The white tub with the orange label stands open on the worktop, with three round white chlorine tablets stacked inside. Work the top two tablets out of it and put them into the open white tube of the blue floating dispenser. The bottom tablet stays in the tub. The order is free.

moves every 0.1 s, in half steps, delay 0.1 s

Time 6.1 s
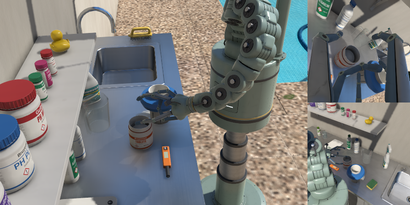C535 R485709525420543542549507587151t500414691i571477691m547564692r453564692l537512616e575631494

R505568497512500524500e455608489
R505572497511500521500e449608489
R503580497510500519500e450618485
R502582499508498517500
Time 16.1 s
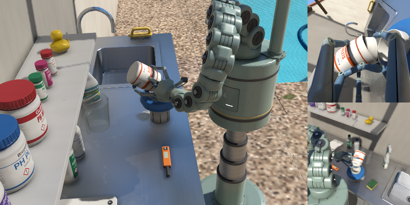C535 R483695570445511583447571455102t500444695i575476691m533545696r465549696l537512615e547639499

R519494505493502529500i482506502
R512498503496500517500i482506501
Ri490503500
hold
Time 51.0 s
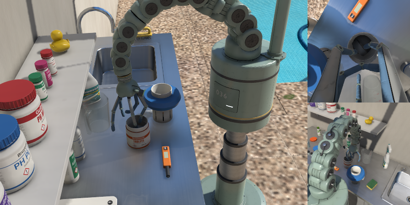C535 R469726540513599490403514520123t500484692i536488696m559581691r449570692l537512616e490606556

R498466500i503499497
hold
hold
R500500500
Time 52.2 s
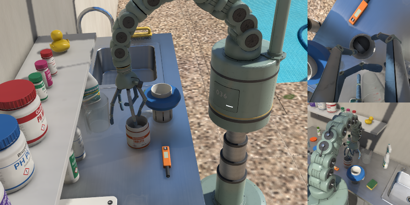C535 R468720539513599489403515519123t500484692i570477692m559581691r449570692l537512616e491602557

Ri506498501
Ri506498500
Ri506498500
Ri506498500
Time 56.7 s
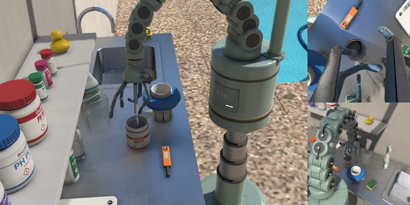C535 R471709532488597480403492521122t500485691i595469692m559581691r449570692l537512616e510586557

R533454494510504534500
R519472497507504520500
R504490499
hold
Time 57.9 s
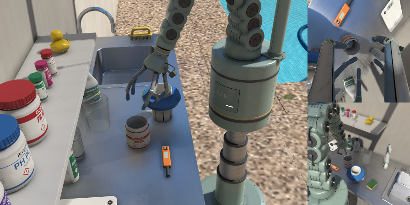C535 R480693529456587479411461525104t500444692i557482692m535548692r466547692l463488689e534576556

R505490495t500483500i515495500m510513500r490513500l469490502
Rt500485500i514495500m509512500r491512500l477492501
hold
hold
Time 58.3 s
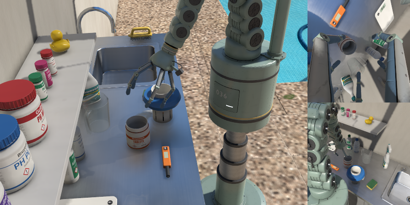C535 R481691528452585478413457526142t500423692i573476692m545562691r455562692l427476691e536575556

hold
hold
hold
hold
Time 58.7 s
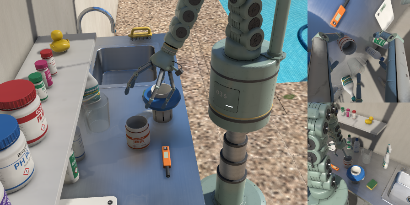C535 R481691528452585478413457526150t500419691i577475691m548566691r452565691l423475691e536575556

hold
hold
hold
hold
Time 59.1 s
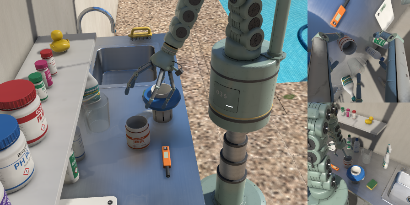C535 R481691528452585478413458526150t500419691i577475691m548566691r452565691l423475691e536575556

hold
hold
hold
hold
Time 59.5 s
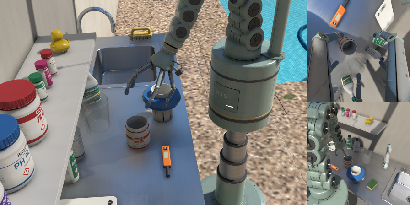C535 R481691528452585478413458526150t500419691i577475691m548566691r452565691l423475691e536575556

done
